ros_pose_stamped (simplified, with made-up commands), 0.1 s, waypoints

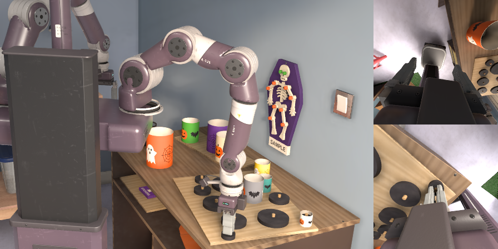R -21 -468 37, 0 -1 -100, -96 28 0, 10. L 413 22 274, 0 0 -100, 0 -100 0, 94. Base. Camera -1300 -417 807, 94 6 -33, 8 -100 3
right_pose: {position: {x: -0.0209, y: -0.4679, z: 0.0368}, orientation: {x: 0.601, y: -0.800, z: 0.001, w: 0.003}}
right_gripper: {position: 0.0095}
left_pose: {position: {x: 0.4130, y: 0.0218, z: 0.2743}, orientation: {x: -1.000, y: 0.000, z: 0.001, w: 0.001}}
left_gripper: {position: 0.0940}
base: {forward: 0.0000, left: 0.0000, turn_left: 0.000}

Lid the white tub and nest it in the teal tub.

right_pose: {position: {x: -0.0184, y: -0.4729, z: 0.0505}, orientation: {x: 0.601, y: -0.799, z: 0.000, w: 0.001}}
right_gripper: {position: 0.0005}
left_pose: {position: {x: 0.4133, y: 0.0220, z: 0.2738}, orientation: {x: -1.000, y: 0.000, z: 0.000, w: 0.000}}
